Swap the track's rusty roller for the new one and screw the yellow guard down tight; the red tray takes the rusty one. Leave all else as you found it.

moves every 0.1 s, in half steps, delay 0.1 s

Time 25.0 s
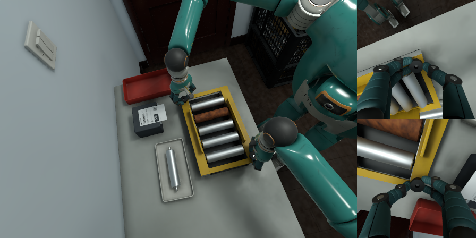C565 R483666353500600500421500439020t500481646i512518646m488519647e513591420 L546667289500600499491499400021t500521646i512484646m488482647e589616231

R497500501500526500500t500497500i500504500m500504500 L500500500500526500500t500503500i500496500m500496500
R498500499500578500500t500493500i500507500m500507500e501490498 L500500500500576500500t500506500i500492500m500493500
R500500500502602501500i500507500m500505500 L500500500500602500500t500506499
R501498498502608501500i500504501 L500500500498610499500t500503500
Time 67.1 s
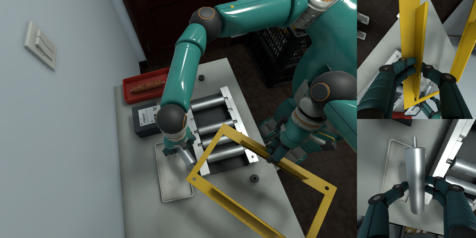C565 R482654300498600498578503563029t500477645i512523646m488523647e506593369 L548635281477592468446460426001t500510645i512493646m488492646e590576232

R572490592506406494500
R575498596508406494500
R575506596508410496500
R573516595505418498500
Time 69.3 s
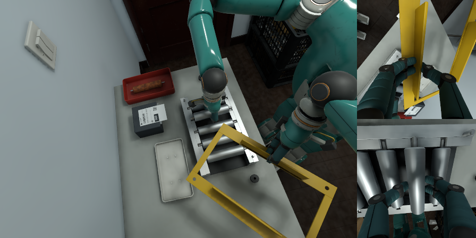C565 R509666335499600507476493597029t500477645i512523646m488523647e507595405 L548635281477592468446460426001t500510645i512492646m488492646e590576232

R500510500
R500510500
R500510500
R502510501
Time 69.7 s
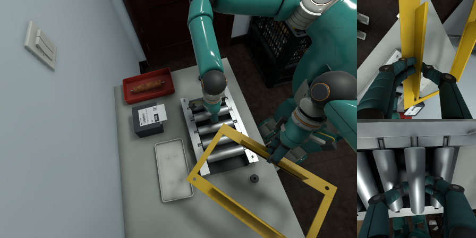C565 R509668335499600507476493597029t500477645i512523646m488523647e507595404 L548635281477592468446460426001t500510645i512492646m488492646e590576232

R502510501
R500510500
R500508500
R500504500
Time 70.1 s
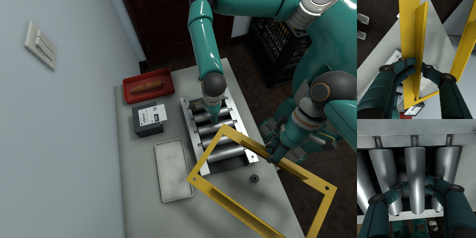C565 R509671335499600506476493597029t500477645i512523646m488523647e507596404 L548635281477592468446460426001t500510645i512492646m488492646e590576232

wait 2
R502500501t500519493i500485495m500484495
Rt500506498i500495499m500494499
Rt500499500i500501500m500501500
Rt500498500i500502500m500502500
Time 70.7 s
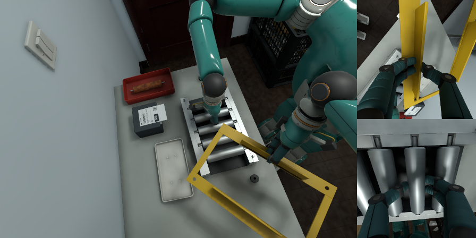C565 R509671335499600506476493597030t500476645i512524646m488523647e507597404 L548635281477592468446460426001t500510645i512492646m488492646e590576232

Rt500498500i500502500m500502500
hold
Ri500501500
R500488500m500501500
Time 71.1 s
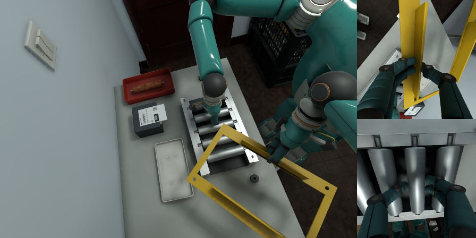C565 R510671335499600507476493597035t500474645i512526646m488525647e507597404 L548635281477592468446460426001t500510645i512492646m488492646e590576232

R500474500t500499500i500501500
R498456499m500502500
R499446504500498500500
R496444524500490500500
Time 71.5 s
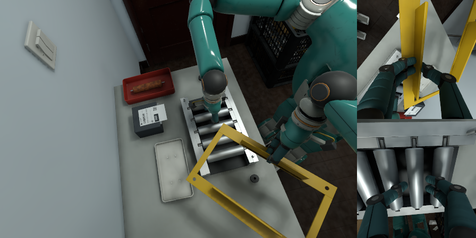C565 R509666335499600506476493597036t500473645i512526646m488526647e507594404 L548635281477592468446460426001t500510645i512492646m488492646e590576232

R494448549498476499500 L499498504
R490460579496460499500t500499500 L495496520497504501500
R486476601497446497500t500497500i500502500m500502499 L491494539497512501500
R486492614497438497500 L482494566497524501500
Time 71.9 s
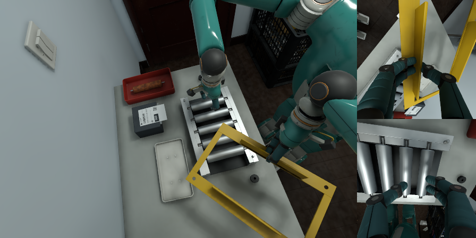C565 R508655345498600505459495591037t500473645i512527646m488527647e512587416 L548635283476592468445460426001t500510645i512492646m488492646e589576233

R486502614495434496500i500502500m500501500 L475496586497536503500
R484508613495432496500 L473496598497544503500
R485516611497436497500 L472498600497550503500
R488528602499446497500 L471506598497552503500
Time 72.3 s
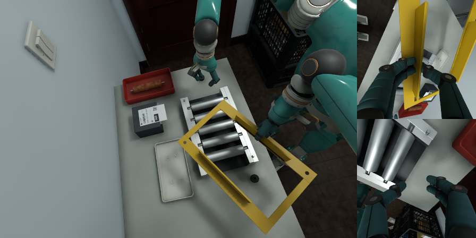C565 R505655370498600501421498561042t500470645i512528646m488529647e528581439 L542634300469591474429459442001t500510645i512492646m488492646e581576245

R490536585499456497500 L471514596497550503500
R492536554499472497500 L475532585499544502500
R495532528500486500500 L479550569499534502500e478528539
R499518510 L489572538499520502500e483538524
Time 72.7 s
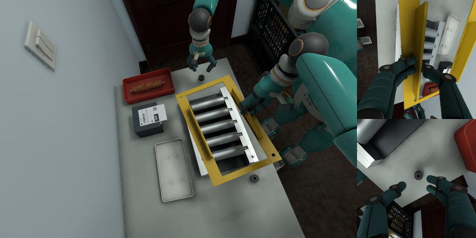C565 R503662388500600500406500533042t500470645i512529646m488529647e539576447 L536638321461591487413458472001t500510645i512492646m488492646e573579257

L495582513e489546507
L502572501e492542497
R501500498 L501550498501500504500e496528499
L503530499e499518497
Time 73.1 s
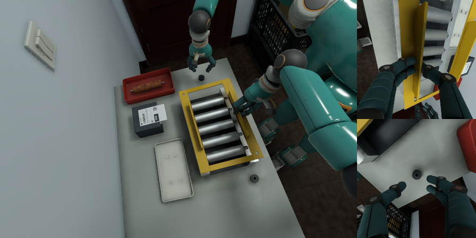C565 R503664390500600500405500531042t500470645i512529646m488529647e539576447 L534654326460591490411459480001t500510645i512492646m488492646e570588261

L502514501e501508498
Le500502500
L500500500
hold
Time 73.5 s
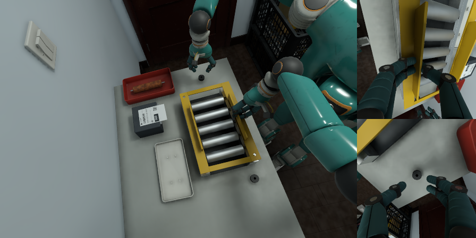C565 R503664389500600500405500531042t500470645i512529646m488529647e539576447 L534659327459591491411458480001t500510645i512492646m488492646e570591261

hold
hold
L502502501
L503506499
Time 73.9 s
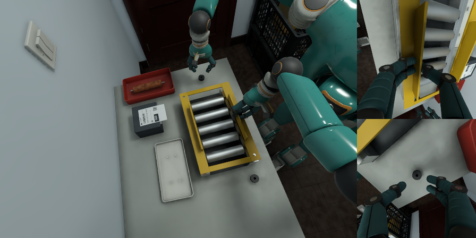C565 R503664389500600500405500531042t500470645i512529646m488529647e539576447 L534659326459591490411458480001t500510645i512492646m488492646e570591261

L503510499501498503500
L500508500
L502508501
L502508501
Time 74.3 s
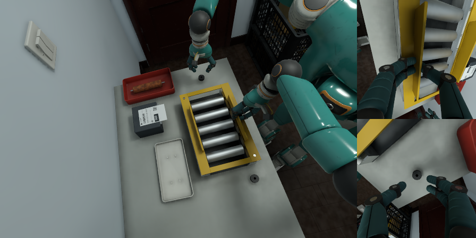C565 R503664389500600500405500531042t500470645i512529646m488529647e539576447 L534662326459591491412458479001t500510645i512492646m488492646e570593261

L502510501
L500510500
L500510500
L500508500
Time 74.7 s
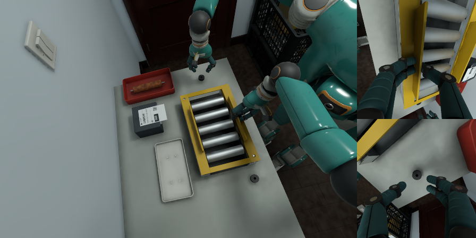C565 R503664389500600500405500531042t500470645i512529646m488529647e539576447 L535664326459591491412458479001t500510645i512492646m488492646e570594261

L502508501
L502508501
L500508500
L500504500
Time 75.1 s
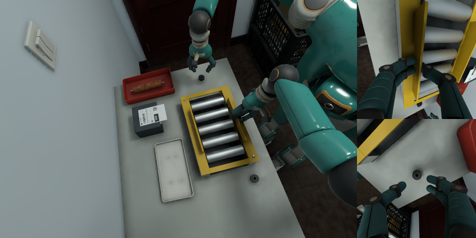C565 R503664389500600500405500531042t500470645i512529646m488529647e539576447 L535667326459591491412458479001t500510645i512492646m488492646e570596261

hold
hold
L500502500500500500500t500483491i500511496m500511496
Lt500501500i500501500m500501500
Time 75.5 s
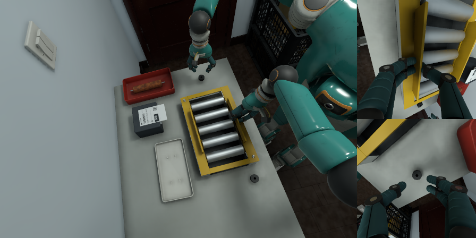C565 R503664389500600500405500531042t500470645i512529646m488529647e539576447 L535667326459591491412458479001t500510645i512492646m488492646e570596261

Lt500502500i500498500m500498500
Lt500502500i500497500m500497500
Lt500502499i500495500m500495500
Lt500507499i500490500m500490500
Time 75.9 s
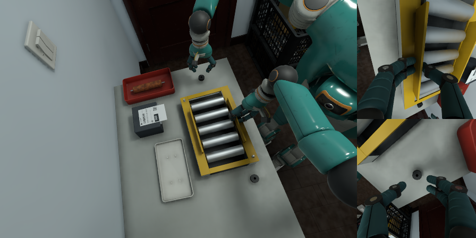C565 R503664390500600500405500531042t500470645i512529646m488529647e539576447 L535667326459591491412458479006t500514645i512490646m488490646e570597261

Lt500509500
Lt500505500
Li500495501m500494501
Lt500499500i500495501
L500494500m500495501
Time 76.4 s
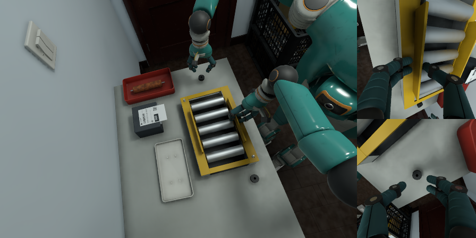C565 R503664389500600500405500531042t500470645i512529646m488529647e539576447 L534667326459591491412458479020t500521645i512483646m488484646e570596261

L500480500i500495501m500495501
L501462496i500498501m500498501
L504446489499498497500i500501500m500501500e506460489
L508444465501494492500t500510501i500492500m500492500e515458469
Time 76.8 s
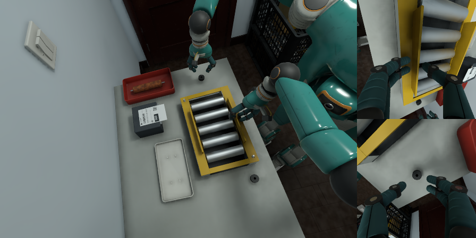C565 R503664390500600500405500531042t500470645i512529646m488529647e539576447 L535663326459591491412458479024t500520645i512479647m488479647e570594260

L513454431505490487500
L517472400507486479500t500509500
L520488386507482475500
L521500383509482474500
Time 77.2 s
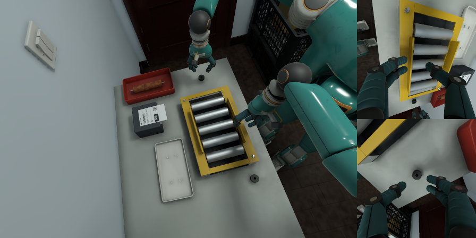C565 R503664390500600500405500531042t500470645i512529646m488529647e539576447 L538653312469595491410467472039t500529646i512473647m488472647e576588247

L523510383512482472500
L522520385511482474500
L521528391510482476500
L518536409506486481500e550516452
